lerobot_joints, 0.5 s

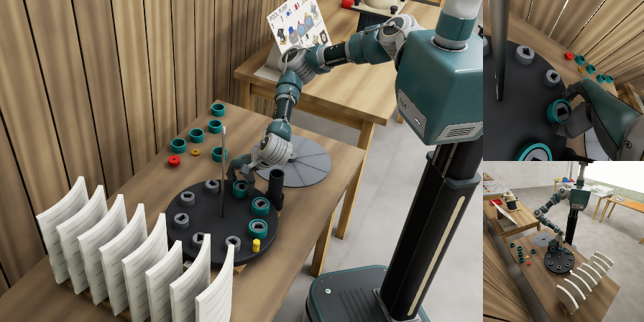R joints 46 43 -84 105 22 -96 125, 464 -188 765, 0 1 -100, 55 -84 -1, 45, tips 15 14 124, 24 74 125, 7 74 125, -10 43 55, -22 42 51. Torso joints 732. Base. Camera 754 883 1801, -20 -74 -64, -97 22 4
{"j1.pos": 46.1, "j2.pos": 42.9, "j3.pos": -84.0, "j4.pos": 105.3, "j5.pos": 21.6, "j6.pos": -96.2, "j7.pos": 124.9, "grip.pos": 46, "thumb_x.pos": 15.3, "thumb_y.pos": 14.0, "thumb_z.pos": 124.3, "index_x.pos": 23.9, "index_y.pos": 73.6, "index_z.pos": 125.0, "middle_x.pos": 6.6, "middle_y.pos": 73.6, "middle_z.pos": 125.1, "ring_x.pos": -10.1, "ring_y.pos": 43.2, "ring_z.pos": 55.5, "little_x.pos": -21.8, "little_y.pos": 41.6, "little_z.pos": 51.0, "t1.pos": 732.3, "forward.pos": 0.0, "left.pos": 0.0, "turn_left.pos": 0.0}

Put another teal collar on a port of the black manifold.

{"j1.pos": 45.9, "j2.pos": 42.8, "j3.pos": -84.0, "j4.pos": 104.9, "j5.pos": 21.4, "j6.pos": -95.8, "j7.pos": 124.9, "grip.pos": 49, "thumb_x.pos": 15.2, "thumb_y.pos": 12.3, "thumb_z.pos": 124.4, "index_x.pos": 23.8, "index_y.pos": 75.0, "index_z.pos": 125.4, "middle_x.pos": 6.0, "middle_y.pos": 75.1, "middle_z.pos": 125.2, "ring_x.pos": -10.2, "ring_y.pos": 43.5, "ring_z.pos": 55.3, "little_x.pos": -21.4, "little_y.pos": 41.6, "little_z.pos": 50.9, "t1.pos": 732.3, "forward.pos": 0.0, "left.pos": 0.0, "turn_left.pos": 0.0}
